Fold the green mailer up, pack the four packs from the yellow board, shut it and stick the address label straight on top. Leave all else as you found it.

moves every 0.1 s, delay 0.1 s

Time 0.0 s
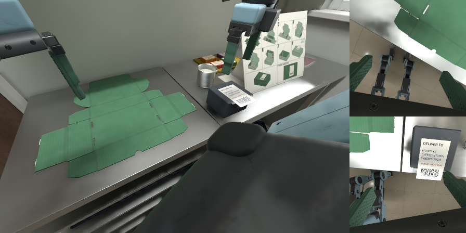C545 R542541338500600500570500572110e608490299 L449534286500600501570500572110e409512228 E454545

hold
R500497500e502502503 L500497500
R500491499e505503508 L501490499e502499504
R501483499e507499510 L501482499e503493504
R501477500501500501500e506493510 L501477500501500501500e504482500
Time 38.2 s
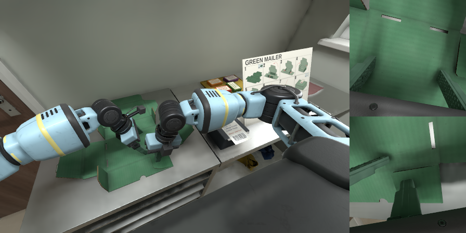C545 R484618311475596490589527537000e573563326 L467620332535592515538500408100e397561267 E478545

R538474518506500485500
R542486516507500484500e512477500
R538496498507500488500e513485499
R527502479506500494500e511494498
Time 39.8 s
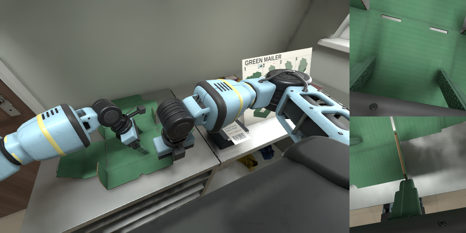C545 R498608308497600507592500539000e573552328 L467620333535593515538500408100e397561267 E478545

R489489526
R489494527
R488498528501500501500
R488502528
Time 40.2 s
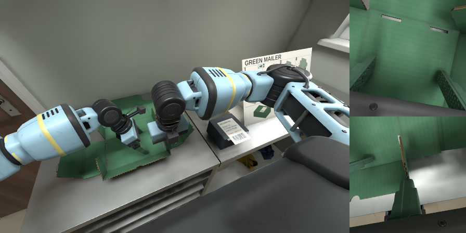C545 R493602319497600507592500539000e570549329 L467620333535592515538500408100e397562267 E478545

R489507527e493499501
R491507526500500500534
R494492521499500499500
R494476518499500499500
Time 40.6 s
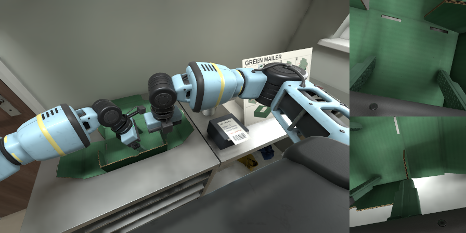C545 R489601328497600507592500539012e567548329 L467620333535592515538500408100e397561267 E478545

R490480527498500499500
R485494539
R482501544498500499500
R481502545498500499500
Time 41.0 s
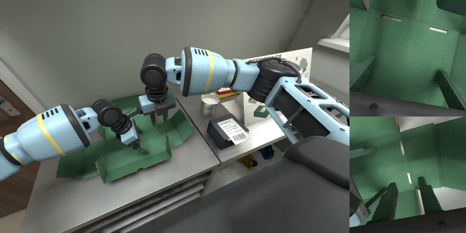C545 R484596340499600505592500539034e562546329 L467620333535592515538500408100e397561267 E478545

R481504545498500499500e469498498
R483507545e466498497
R484508542499500500500
R485509539498500500500
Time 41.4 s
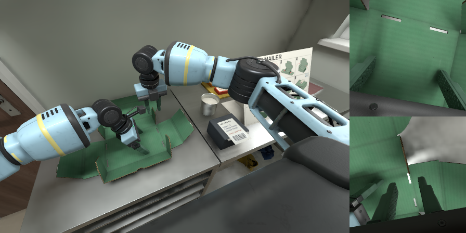C545 R476597359500600501592500539034e549545329 L467620333535593515538500408100e397561267 E478545

R490508528
R495505513
R499502504
hold
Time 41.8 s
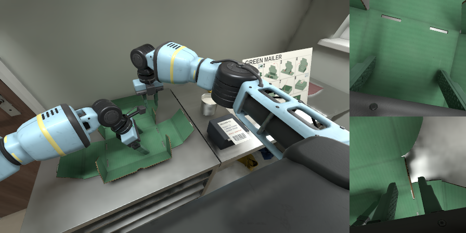C545 R473599368500600499592500539034e537546326 L467620333535592515538500408100e398561267 E478545

hold
R500508502
R500518502
R500525501
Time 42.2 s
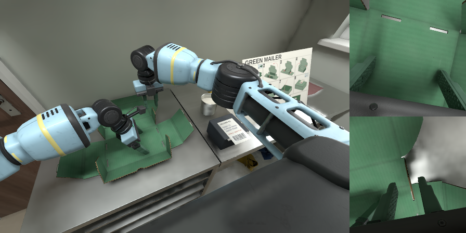C545 R473603368500600500592500539034e537548326 L467620333535592515538500408100e398561267 E478545

R500526501
R500520501
hold
R500502501
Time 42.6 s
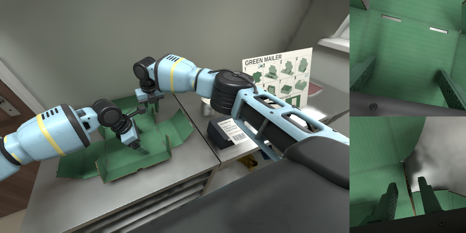C545 R473610368500600500592500539034e537552326 L467620333535593515538500408100e397561267 E478545

R500501501500500499493
hold
R500501502500500500493
hold
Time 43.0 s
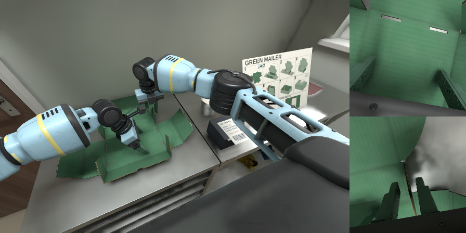C545 R473610368500600500592499539020e536552326 L467620333535592515538500408100e398561267 E478545

R500501501500500500493
hold
R500501501500500500495
hold
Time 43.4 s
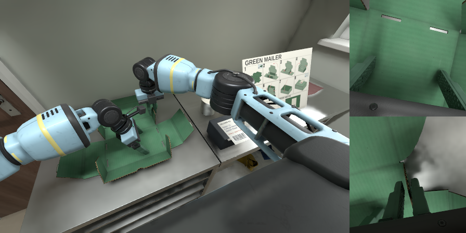C545 R473610368500600500592499539006e537552326 L467620333535592515538500408100e397561267 E478545

R500501502499500500497
hold
hold
R502499499504500501500
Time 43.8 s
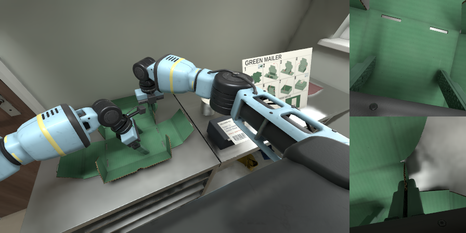C545 R473610368500600500592500539003e536552326 L467620333535592515538500408100e398561267 E478545

R504494494510500503500e531493509
R506491488512500505500e538491509
R508491481511500505500e535492506
R509492476508499503504
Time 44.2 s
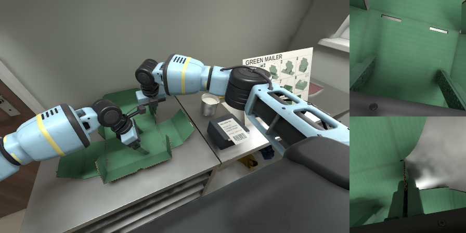C545 R474608364494599515593500538003e547550328 L467620332535592515538500407100e397561266 E478545

R510496473503499501500
R510501471498499500500
R510507471495499498500
R510513472492498497500
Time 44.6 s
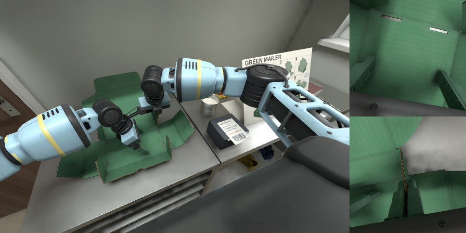C545 R478607355491597522593500537003e558549329 L467620332535592514537500407100e397561267 E478545

R509520474491498496500
R508525478493499497500
R505531485e501512500
R502531492
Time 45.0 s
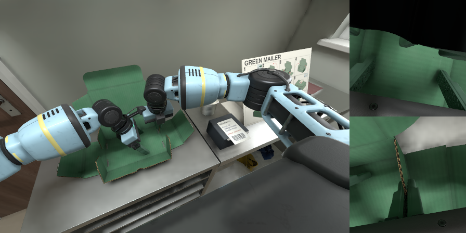C545 R482614345494599515592499538003e561553329 L467620333535592515537500407100e397562267 E478545

R500523499
hold
R498508504
hold
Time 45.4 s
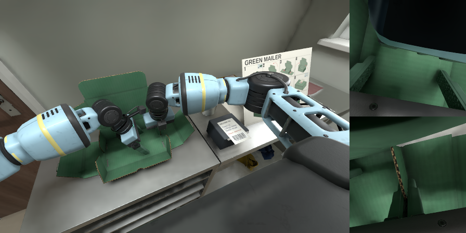C545 R483618344495599514592500538003e561554329 L467620333535592515537500407100e397562267 E478545

R498508503499499499490 L496507499498499502500
R499509503 L490488495497499505500e496483501
R499510501 L482467490496499509500
R501511498 L477452486496499510500
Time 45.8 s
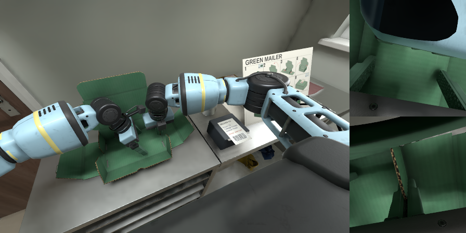C545 R483618343494599514592500539002e562554328 L464613330529595512538500407101e396555266 E478545

R502512497 L475457478495499511500
L470470469495499511500
L466482461495500511500e476478480
L463489456494500511500e474482476
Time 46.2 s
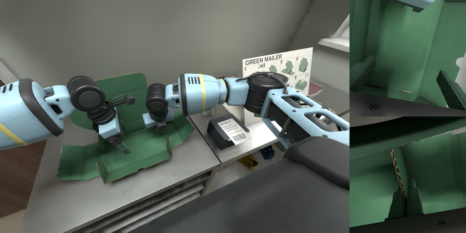C545 R482618344494599515592500539002e561555328 L453600319515599507538501408101e390546263 E478545

L465496457495500510500e476488476
L472509464496499508500
L479519476496499506500
L487520493
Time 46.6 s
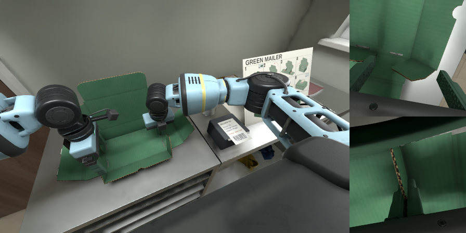C545 R483618344494599515592500538002e562555329 L440600303502600501539501408101e380541254 E478545

L493514507
L493503515
L492495519500500500487
L491495523
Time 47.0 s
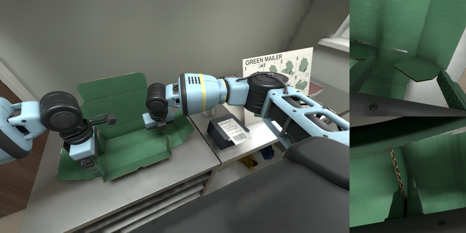C545 R482618344494599515592500539002e562555328 L436604306500600500539499408101e380543253 E478545

L490500524500500501476
L490506523
L491510520501500500500e506502506
L494512512
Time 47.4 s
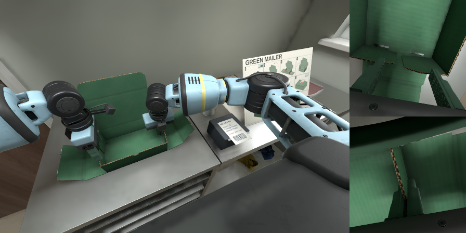C545 R482618344494599515592500539002e562555328 L432604316500600499539499408072e383543257 E478545

R502512497498500499514 L498512504
R502512497498500499512 L499511502
hold
hold
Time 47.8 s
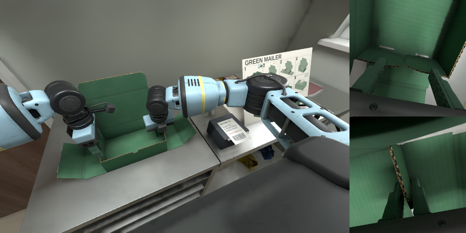C545 R483620343495599514592500539014e561556329 L432605317501600499538499408072e384544257 E478545

R500497501
R499477503
R499457506
R505452507499500502500
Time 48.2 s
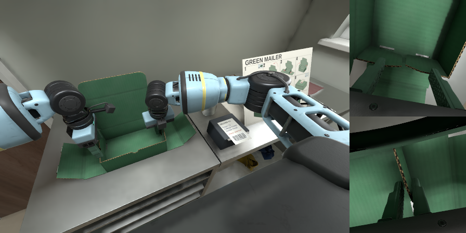C545 R483613344495599513592500539014e562554329 L432605317500600500538499408072e383543257 E478545

R515458509499500505500e524480500
R528469513499500508500e542487496
R538480516498501511500e554496491
R544492518498501512500e558503486
